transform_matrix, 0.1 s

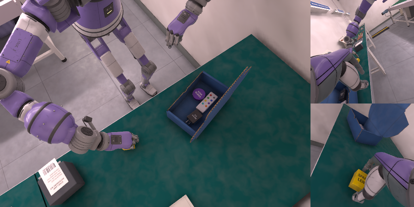R 489 -333 29, -1 -1 -100, 59 80 -1, 46, tips 15 5 125, 15 88 126, 6 44 75, -10 41 66. L 369 70 180, 0 -26 -97, -1 97 -26, 10, tips 15 -29 124, 15 -65 125, 7 -43 74, -10 -40 66. Base. Camera 745 -299 830, -34 19 -92, 69 72 -10
right matrix: -0.804 0.595 -0.010 0.489 0.595 0.804 -0.009 -0.333 0.003 -0.013 -1.000 0.029; gripper: 0.046; thumb: 0.015 0.005 0.125; index: 0.015 0.088 0.126; middle: 0.006 0.044 0.075; ring: -0.010 0.041 0.066
left matrix: -1.000 -0.007 0.001 0.369 -0.007 0.966 -0.258 0.070 0.000 -0.258 -0.966 0.180; gripper: 0.010; thumb: 0.015 -0.029 0.124; index: 0.015 -0.065 0.125; middle: 0.007 -0.043 0.074; ring: -0.010 -0.040 0.066
base: 0.000 0.000 0.000

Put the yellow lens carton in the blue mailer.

right matrix: -0.804 0.595 -0.009 0.489 0.595 0.803 -0.010 -0.333 0.001 -0.013 -1.000 0.025; gripper: 0.045; index: 0.015 0.087 0.126; middle: 0.006 0.043 0.075
left matrix: -1.000 -0.007 0.001 0.369 -0.007 0.966 -0.257 0.070 0.001 -0.257 -0.966 0.179; index: 0.015 -0.064 0.125; middle: 0.007 -0.044 0.073; ring: -0.010 -0.040 0.065
